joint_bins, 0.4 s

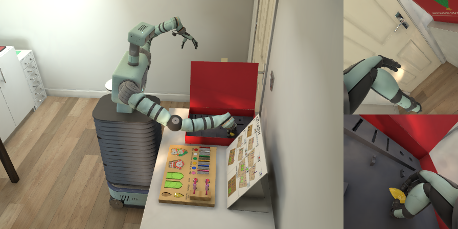R joints 68 32 -37 48 100 -73 -25, 671 -163 3, 0 0 -100, 53 85 0, 12, tips 14 21 91, 15 55 92, 5 36 62. L joints -29 87 72 122 126 -101 57, 361 434 297, 0 0 -100, -100 0 0, 81, tips 13 11 103, 18 -89 104, 4 -89 105. Torso joints 197. Base. Camera 566 -1686 1266, -13 80 -59, 99 14 -4

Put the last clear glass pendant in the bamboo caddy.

128 128 128 127 128 128 127 0 127 130 126 128 127 127 128 128 126 128 128 128 128 128 128 128 255 128 128 128 128 128 128 128 128 128 128 128 128 128
